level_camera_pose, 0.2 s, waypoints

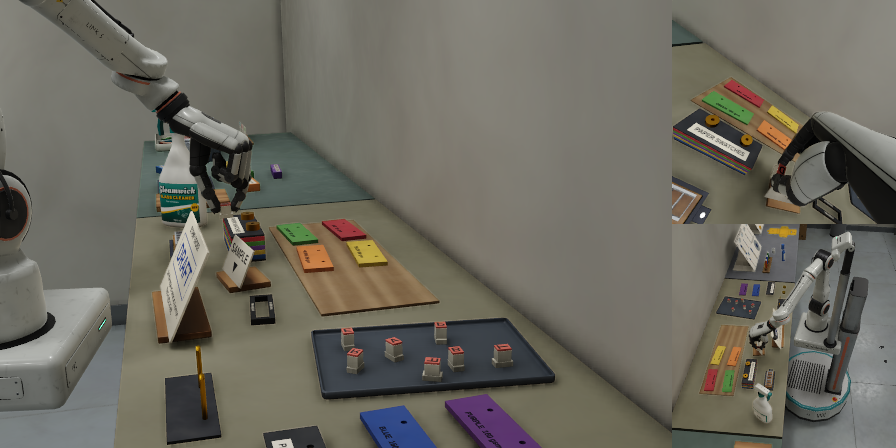R -221 331 1455, 1 100 0, 99 -1 15, 4, tips 22 49 176, 22 84 178, 10 64 89, -15 61 80, -31 59 72. Base. Camera 464, -1 25 97, 100 3 0
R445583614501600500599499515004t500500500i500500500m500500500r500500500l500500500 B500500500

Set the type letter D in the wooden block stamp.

R435587623500600500599500515000t501513496i502488496l501500500
